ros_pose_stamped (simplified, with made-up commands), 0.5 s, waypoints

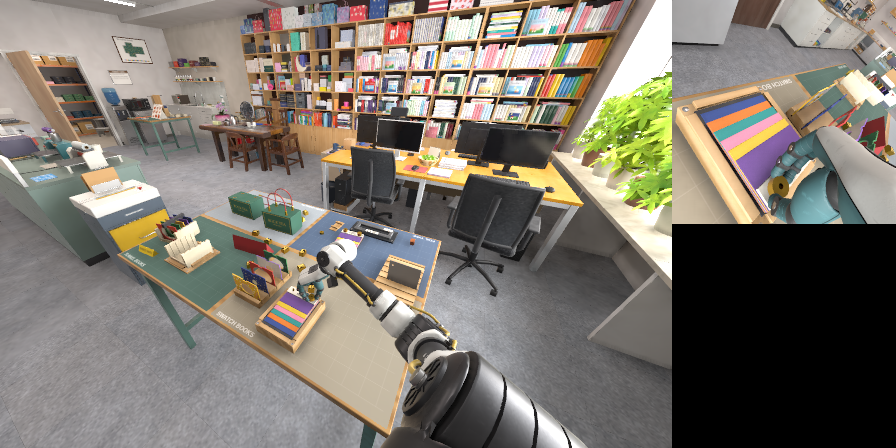R 482 -386 78, -1 0 -100, 78 62 -1, 15, tips 14 30 124, 24 60 126, 7 62 125, -10 40 58, -21 41 52. Base. Head -46 32. Camera 55 -70 712, 59 -60 -54, -72 -70 0
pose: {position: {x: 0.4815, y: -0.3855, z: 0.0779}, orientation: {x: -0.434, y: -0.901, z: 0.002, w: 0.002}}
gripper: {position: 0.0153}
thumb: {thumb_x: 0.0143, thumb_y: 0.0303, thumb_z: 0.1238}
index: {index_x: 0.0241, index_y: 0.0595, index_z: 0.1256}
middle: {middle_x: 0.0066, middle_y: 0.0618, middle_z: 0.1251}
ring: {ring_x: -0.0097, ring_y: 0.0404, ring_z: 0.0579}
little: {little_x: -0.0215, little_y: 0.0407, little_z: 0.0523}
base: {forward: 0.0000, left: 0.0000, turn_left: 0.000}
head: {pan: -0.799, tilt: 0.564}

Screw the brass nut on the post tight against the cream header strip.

pose: {position: {x: 0.4823, y: -0.3856, z: 0.0784}, orientation: {x: -0.816, y: -0.578, z: 0.001, w: 0.000}}
gripper: {position: 0.0007}
thumb: {thumb_x: 0.0162, thumb_y: 0.0408, thumb_z: 0.1210}
index: {index_x: 0.0227, index_y: 0.0532, index_z: 0.1236}
middle: {middle_x: 0.0063, middle_y: 0.0564, middle_z: 0.1228}
ring: {ring_x: -0.0102, ring_y: 0.0419, ring_z: 0.0563}
little: {little_x: -0.0214, little_y: 0.0415, little_z: 0.0514}
head: {pan: -0.796, tilt: 0.564}
